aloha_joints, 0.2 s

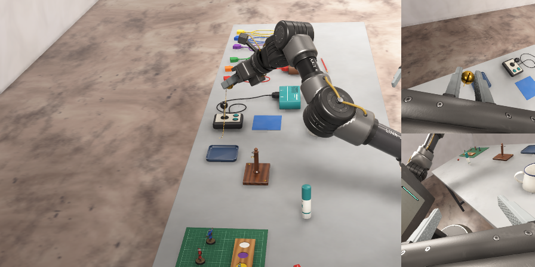R joints 84 38 -49 98 -66 44 -104, 489 -87 167, -26 90 -34, 96 24 -12, 110. L joints 130 48 -91 68 -83 -18 -66, 674 518 296, 76 26 -59, 24 -96 -12, 24. Torso joints 487. Camera -753 1626 1022, 74 -51 -44, -60 -80 -7
[2.270, 0.830, -1.590, 1.193, -1.454, -0.317, -1.145, 0.21, 1.460, 0.659, -0.860, 1.709, -1.152, 0.769, -1.816, 1.00, 0.487]

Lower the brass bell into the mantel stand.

[2.425, 0.817, -1.808, 1.365, -1.469, -0.240, -0.939, 0.16, 1.461, 0.659, -0.860, 1.709, -1.153, 0.768, -1.815, 1.00, 0.486]
